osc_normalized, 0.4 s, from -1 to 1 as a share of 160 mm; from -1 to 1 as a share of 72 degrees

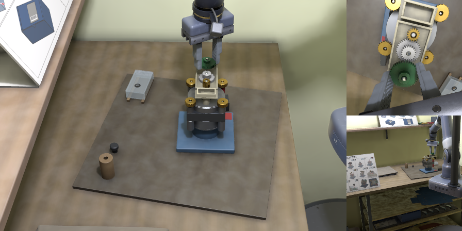R 423 -245 192, 0 0 -100, 99 14 0, 37. Camera 823 742 942, -23 -72 -65, -95 32 -2

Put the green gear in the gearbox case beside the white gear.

[0.001, -0.001, -0.058, 0.000, 0.000, 0.000, 0.50]
